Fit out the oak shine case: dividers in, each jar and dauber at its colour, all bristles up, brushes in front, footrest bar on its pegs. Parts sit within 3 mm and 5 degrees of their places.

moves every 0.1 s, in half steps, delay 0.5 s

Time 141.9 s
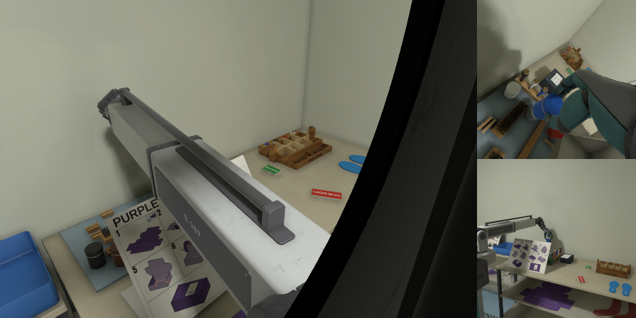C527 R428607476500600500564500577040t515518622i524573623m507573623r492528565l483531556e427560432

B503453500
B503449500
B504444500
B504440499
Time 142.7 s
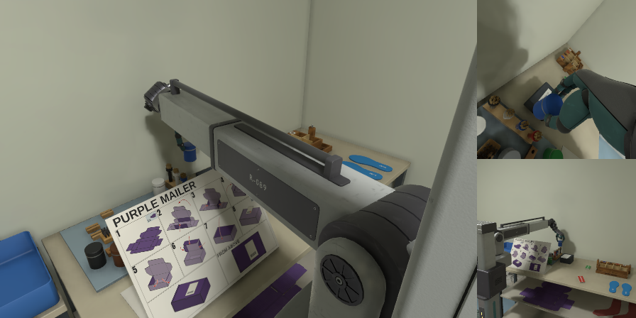C527 R453610505500600498564501577040t515518622i524573623m507573623r492528565l483531556e449560455

B504429499
B504429499
B503429499
B505429499
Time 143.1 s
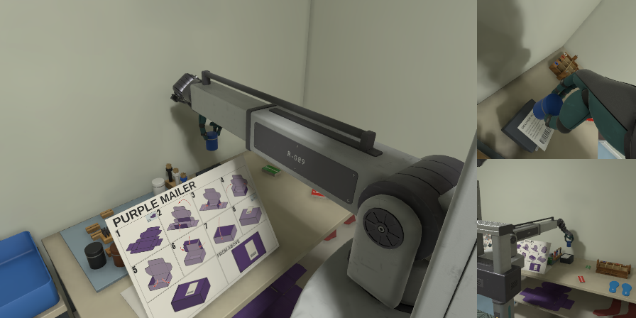C527 R472608522500600500564500577040t515518622i524573623m507573623r492528565l483531556e467558472

B505430500
B504432500
B504434499
B504437499
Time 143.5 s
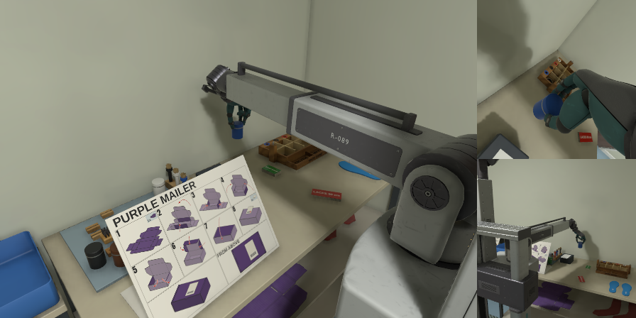C527 R496606543499600500564500577040t515518622i524573623m507573623r492528565l483531556e488559496

B503441500
B503445500
B503448499
B503452499
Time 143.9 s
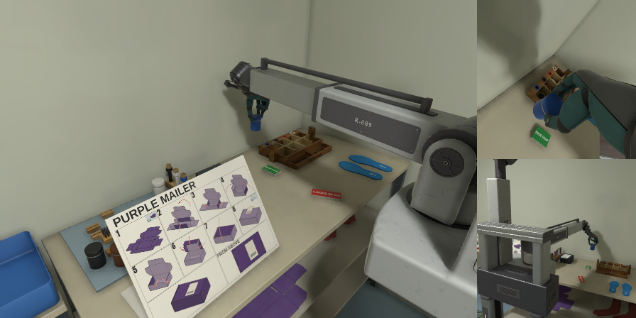C527 R517607567500600499565500576040t515518622i524573623m507573623r492528565l483531556e509560520

B502457500
B503461503
R522480479504500502500 B502468501
B500475499
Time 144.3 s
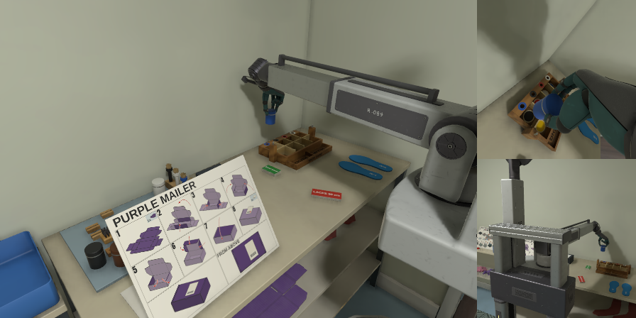C527 R537608588500600499565501576040t515518622i524573623m507573623r492528565l483531556e535559544

B500482499
B501488499
B501494499
hold
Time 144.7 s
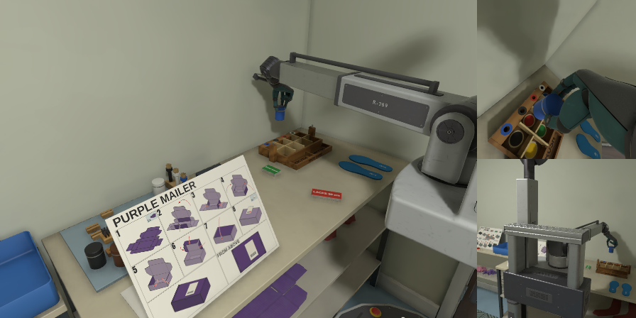C527 R547608600500600499565500576040t515518622i524573623m507573623r492528565l483531556e546557552

hold
hold
hold
hold
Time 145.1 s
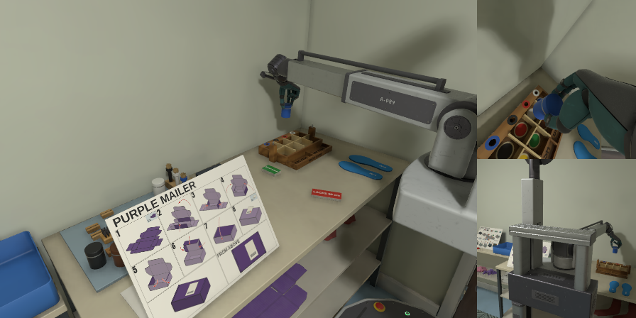C527 R553608605500600500565500576040t515518622i524573623m507573623r492528565l483531556e554557558

R509506504
R519510508
R528518516
R537526521
R547536528
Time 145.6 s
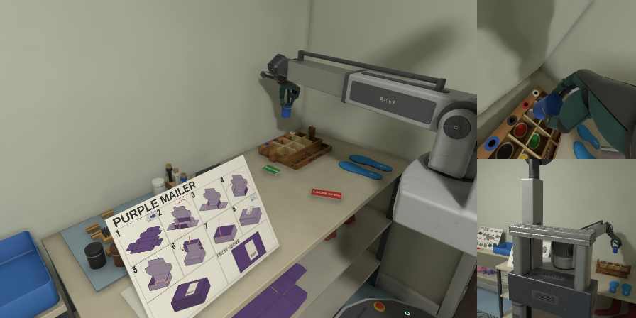C527 R553608605500600500565500576040t515518622i524573623m507573623r492528565l483531556e554557558

R556542532t500515497m499491497r500501498
R558548532
R554550531
R543544526
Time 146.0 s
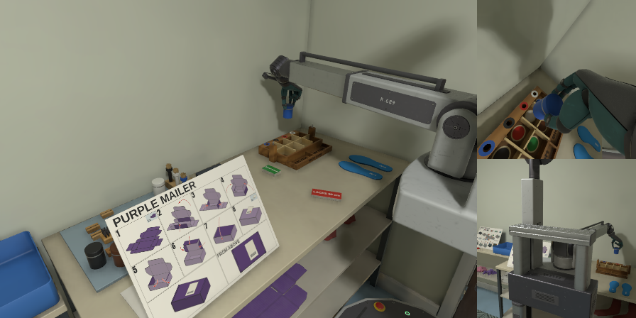C527 R556610607500600500565500576040t515518622i524573623m507573623r492528565l483531556e557559560

R534540518
R520530510
R511522505
R506512500
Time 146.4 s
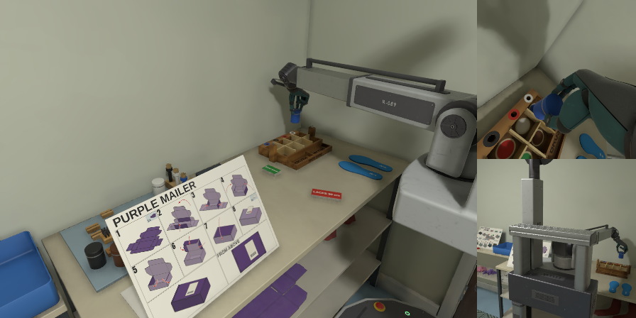C527 R567619614500600500565500576040t515518622i524573623m506573622r492528564l483531556e566567566

hold
hold
hold
hold
